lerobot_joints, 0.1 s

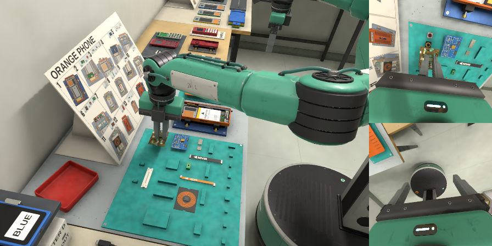R joints 91 36 -79 124 97 -99 88, 439 -104 959, 0 0 -100, 0 -100 0, 110. L joints 103 53 -115 81 100 -77 -56, 662 426 859, 1 0 -100, -99 -15 -1, 10. Torso joints 537. Base. Camera 423 982 1406, 23 -73 -64, -94 -34 6
{"right_j1.pos": 91.5, "right_j2.pos": 36.1, "right_j3.pos": -79.4, "right_j4.pos": 123.7, "right_j5.pos": 97.3, "right_j6.pos": -98.9, "right_j7.pos": 88.3, "right_grip.pos": 100, "left_j1.pos": 103.4, "left_j2.pos": 53.3, "left_j3.pos": -115.1, "left_j4.pos": 81.1, "left_j5.pos": 99.9, "left_j6.pos": -76.5, "left_j7.pos": -56.1, "left_grip.pos": 9, "t1.pos": 536.8, "forward.pos": 0.0, "left.pos": 0.0, "turn_left.pos": 0.0}

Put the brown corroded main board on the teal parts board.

{"right_j1.pos": 91.5, "right_j2.pos": 36.1, "right_j3.pos": -79.4, "right_j4.pos": 123.7, "right_j5.pos": 97.3, "right_j6.pos": -98.9, "right_j7.pos": 88.3, "right_grip.pos": 100, "left_j1.pos": 101.2, "left_j2.pos": 53.6, "left_j3.pos": -114.8, "left_j4.pos": 78.3, "left_j5.pos": 99.3, "left_j6.pos": -75.2, "left_j7.pos": -59.0, "left_grip.pos": 0, "t1.pos": 536.8, "forward.pos": -0.1, "left.pos": -0.1, "turn_left.pos": 0.0}
